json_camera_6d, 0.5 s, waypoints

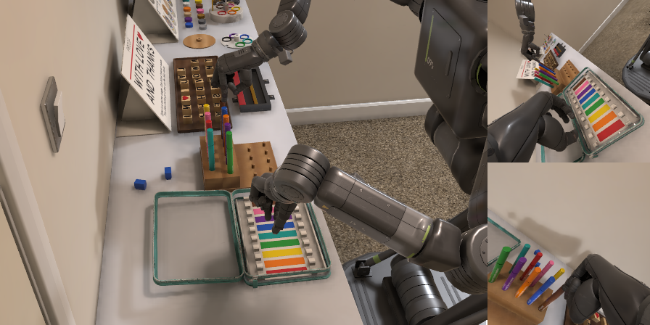R -47 -160 1335, -27 79 54, -95 -15 -27, 0, tips 21 43 80, 17 46 124, 6 44 75, -10 40 67, -22 39 60. L 59 111 1036, -17 80 58, 12 60 -79, 20, tips 15 -29 125, 24 -64 125, 6 -64 125, -10 -41 66, -21 -39 60. Base. Camera 851, -1 -80 -61
{"right": {"position": [-0.047, -0.160, 1.335], "rotation": [0.132, 0.592, -0.795, -0.953, -0.146, -0.267], "gripper": 0.000, "thumb": [0.021, 0.043, 0.080], "index": [0.017, 0.046, 0.124], "middle": [0.006, 0.044, 0.075], "ring": [-0.010, 0.040, 0.067], "little": [-0.022, 0.039, 0.060]}, "left": {"position": [0.059, 0.111, 1.036], "rotation": [0.978, 0.061, 0.198, 0.123, 0.599, -0.791], "gripper": 0.020, "thumb": [0.015, -0.029, 0.125], "index": [0.024, -0.064, 0.125], "middle": [0.006, -0.064, 0.125], "ring": [-0.010, -0.041, 0.066], "little": [-0.021, -0.039, 0.060]}, "base": [0.000, 0.000, 0.000]}

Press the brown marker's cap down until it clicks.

{"right": {"position": [-0.045, -0.161, 1.309], "rotation": [0.127, 0.599, -0.791, -0.961, -0.123, -0.247], "gripper": 0.000, "thumb": [0.021, 0.045, 0.080], "index": [0.017, 0.049, 0.125], "middle": [0.006, 0.044, 0.074], "ring": [-0.010, 0.040, 0.067], "little": [-0.022, 0.039, 0.060]}, "left": {"position": [0.055, 0.110, 1.038], "rotation": [0.979, 0.058, 0.197, 0.123, 0.604, -0.787], "gripper": 0.019, "thumb": [0.015, -0.029, 0.125], "index": [0.024, -0.065, 0.126], "middle": [0.006, -0.063, 0.125], "ring": [-0.010, -0.040, 0.066], "little": [-0.021, -0.039, 0.059]}, "base": [0.000, 0.000, 0.000]}
